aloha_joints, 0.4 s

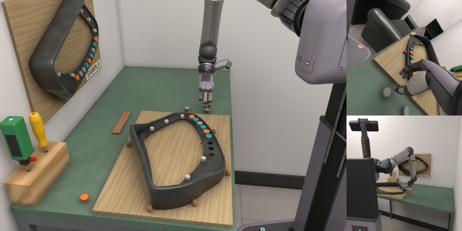R joints 129 35 -26 115 -121 41 7, 313 -280 52, 0 1 -100, 29 96 1, 26, tips 13 20 105, 20 59 106, 5 58 105, -8 34 55. Torso joints 805. Base. Camera 571 729 583, -11 -87 -49, -99 13 -1
[2.244, 0.610, -0.462, 2.005, -2.111, 0.724, 0.119, 0.32, 0.013, 0.020, 0.105, 0.020, 0.059, 0.106, 0.005, 0.058, 0.105, -0.008, 0.034, 0.055, 0.805, 0.000, 0.000, 0.000]

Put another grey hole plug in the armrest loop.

[2.172, 0.651, -0.478, 1.914, -2.144, 0.771, 0.098, 0.32, 0.013, 0.020, 0.105, 0.020, 0.058, 0.106, 0.005, 0.058, 0.105, -0.008, 0.034, 0.056, 0.805, 0.000, 0.000, 0.000]
